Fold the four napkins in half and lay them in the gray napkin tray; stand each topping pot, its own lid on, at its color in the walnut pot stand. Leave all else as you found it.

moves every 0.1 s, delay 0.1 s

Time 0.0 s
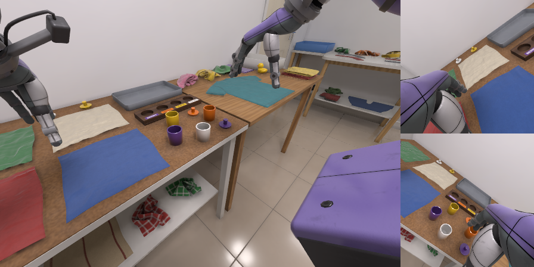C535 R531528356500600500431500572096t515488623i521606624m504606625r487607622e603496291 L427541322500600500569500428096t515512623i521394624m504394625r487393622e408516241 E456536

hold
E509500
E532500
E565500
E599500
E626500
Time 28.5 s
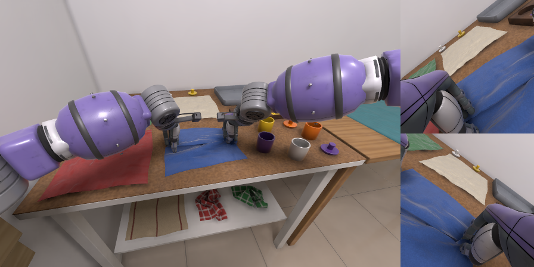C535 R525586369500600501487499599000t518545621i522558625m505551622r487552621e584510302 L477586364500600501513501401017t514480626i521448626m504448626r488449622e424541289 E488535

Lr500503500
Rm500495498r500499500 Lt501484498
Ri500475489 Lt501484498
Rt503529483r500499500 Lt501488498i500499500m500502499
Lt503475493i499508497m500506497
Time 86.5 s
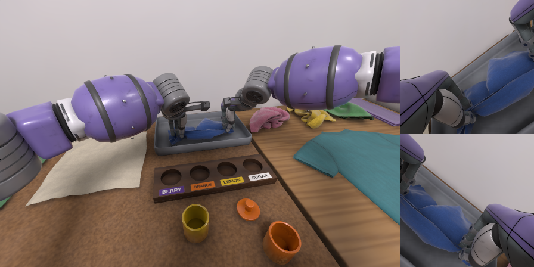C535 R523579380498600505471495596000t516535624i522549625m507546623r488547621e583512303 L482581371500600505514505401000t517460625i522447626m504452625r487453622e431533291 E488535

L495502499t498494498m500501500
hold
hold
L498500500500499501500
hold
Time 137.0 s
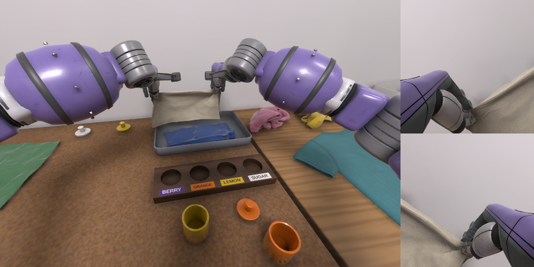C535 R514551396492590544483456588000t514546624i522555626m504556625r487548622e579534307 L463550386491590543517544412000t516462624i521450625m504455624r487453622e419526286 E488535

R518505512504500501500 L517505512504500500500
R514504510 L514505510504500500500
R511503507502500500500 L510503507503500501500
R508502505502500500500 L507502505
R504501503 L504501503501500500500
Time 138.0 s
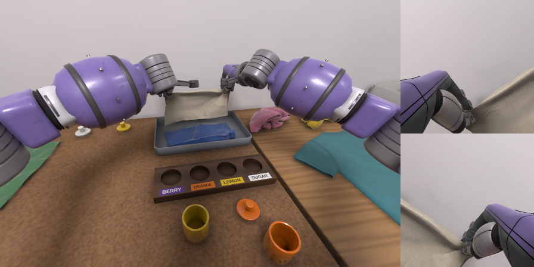C535 R522553402491587549483450585000t514546624i522555626m504556625r487548622e584538305 L471553392490587549517550415000t516462624i521450625m504455624r487453622e429529291 E488535

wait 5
R499501502 L499500502
R498502505501500500500 L498501505
R498503507 L498503507501500500500
R498504507501500501500 L498505507502501500500
R498506506502500501500 L498507506502501501500
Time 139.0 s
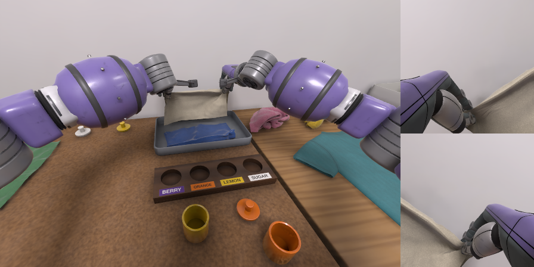C535 R522553404491586550483450585000t514546624i522555626m504556625r487548622e582538306 L470553394490586549517550415000t516462624i521450625m504455624r487453622e430530291 E488535

R499509505 L498509504502500501500
R500513501502500500500 L500512501e499504499
R501515496 L501515497
R502515491 L501515492
R502514488 L502514488
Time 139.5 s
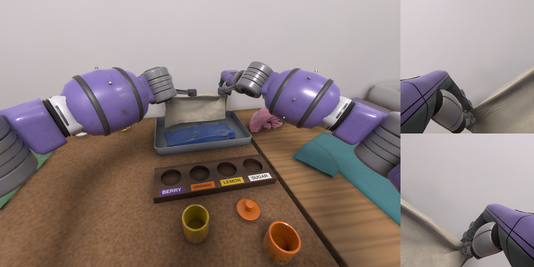C535 R521559405490585552484447583000t514546624i522555626m504556625r487548622e582542305 L470559395490585552516553417000t516462624i521450625m504455624r487453622e430533291 E488535

R502512486499500500500 L502512486
R503510485 L503511484
R504510483e514501492 L504510483499500500500
R504509482 L504509482e492503497
R504509482499500500500 L504509482e491501496
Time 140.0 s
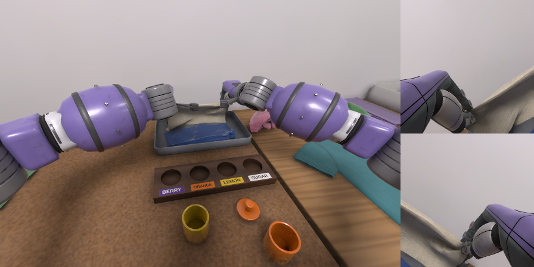C535 R523565397490585552484447583000t514546624i522555626m504556625r487548622e588545302 L471565388490585552516553416000t516462624i521450625m504455624r487453622e425537289 E488535

R504509482 L503509482
R503510483 L504509483499500499500
R504510483 L503510483
R504511483499500500500 L503511483499500500500
R503510485 L503511485
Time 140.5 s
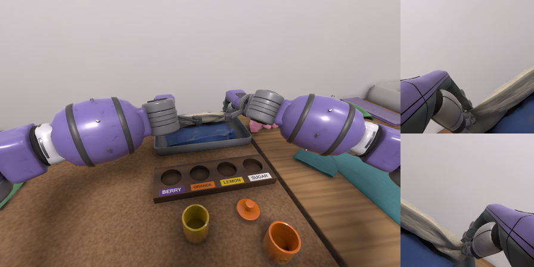C535 R525570388490585551484448584000t514546624i522555626m504556625r487548622e594547297 L473570378491586551517552416000t516462624i521450625m504455624r487453622e421539287 E488535

R503511485499500499500 L503511485499500500500
R503511485 L503511485
R503511487499500500500 L503510487499500500500e497502498
R503509489 L503510488
R502508490 L502508490
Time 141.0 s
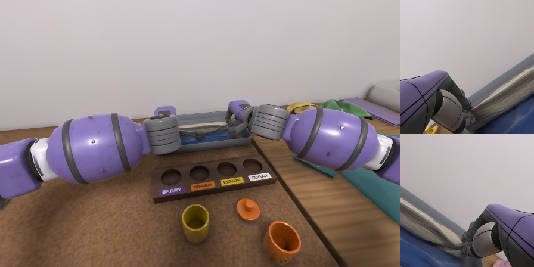C535 R526576380490586550483449585000t514546624i522555626m504556625r487548622e598549293 L475576370491586550516551415000t516462624i521450625m504455624r487453622e419542285 E488535

R501506492 L501507492499500500500
R501505494 L501505494
R501504496 L501504496
R501502498
R500501499499500500500
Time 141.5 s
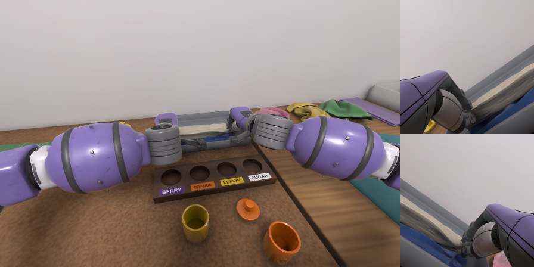C535 R527579376490586550483450585000t514546624i522555626m504556625r487548622e600550291 L476579366491587549516550415000t516462624i521450625m504455624r487453622e418544285 E488535

R500500500
hold
hold
Rt506535480i497476488m501490495r500501500 L500499499499500500500t504466482i498521489m501509494
R500499499499500499500t504520489i498486493m500496497r500506500 L500499499498500500500t502478491i499510495m501499498r500493500
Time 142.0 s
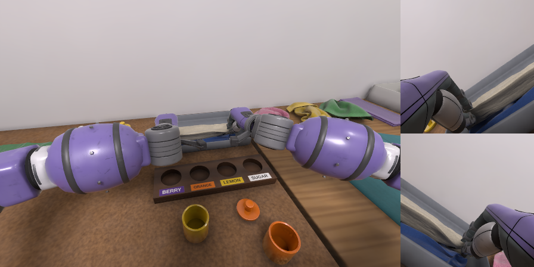C535 R527580376490587549483450585000t514546624i522555626m504556625r487548622e600550291 L476579366491587549516550415000t516462624i521450625m504455624r487453622e418544285 E488535

R500498499498500499500t502496498i499504499m500506499r500514501 L500498499498500499500t499499499i500493500m500485502r499482502
R500498499497500500500t501482500i499514500m500511500r500515501 L500498499498500499500t499512501i500484500m499481501r500483500
Rt502479501i500514500m500511501r501509499 Lt498515501i499484499m499484500r501490499
Rm500507501r500507499 Lt499513501i500488500m500489500r501494499
Rt500494500i500502499m500502500 Lt500505500i500496500m500495500
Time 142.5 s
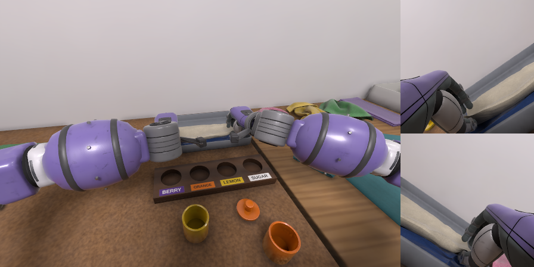C535 R527579375491588546483453587024t515529624i521567626m504567625r488564622e600549291 L476579365491588546517547413022t515472624i521434625m504435625r487436622e418543285 E488535

Ri500499500 Lt500501500m500498500r500497500
Rt500501500m500499500
Lt500499500
R500495499498500499500 L501495499498500500500
R501489497496500499500 L501489497496500499500
R501480494493500499500 L501480494493500499500
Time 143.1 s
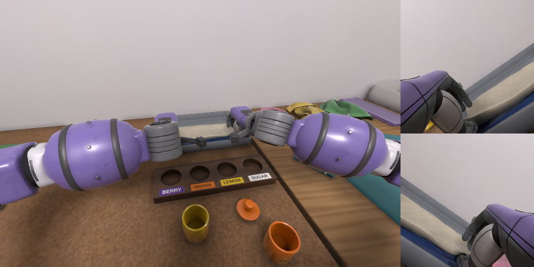C535 R527578375491589545483454587026t515526624i521567626m504567625r487567622e600549291 L476578365491589545517546413027t515474624i521432625m504432625r488432622e418543285 E488535

R501475492491500498500 L499475491490500498500e497479501
R500472491490500498500e497479507 L499471490489500498500e497476501
R498473490489500498500 L497473490489500498500e499478501
R495473490489500498500 L494473489489500498500
R492474489489499497500 L489474488490499498500
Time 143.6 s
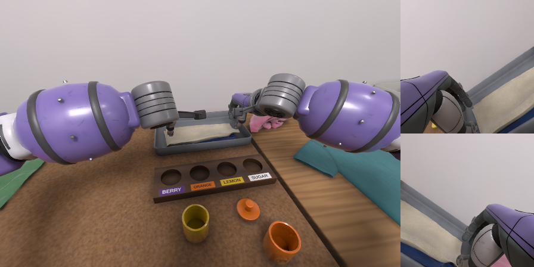C535 R528566370494595531482469593026t515526624i521567626m504567625r487568622e599540294 L476566360494595530518531407026t515474624i521432625m504432625r488432622e417533285 E488535

R489475489489499497500 L485475487490499498500
R487476489490499498500 L484477487490499498500
R489482491492500499500 L486482490492500498500
R492488494494500499500 L489488493494500499500
R496494497 L494494497
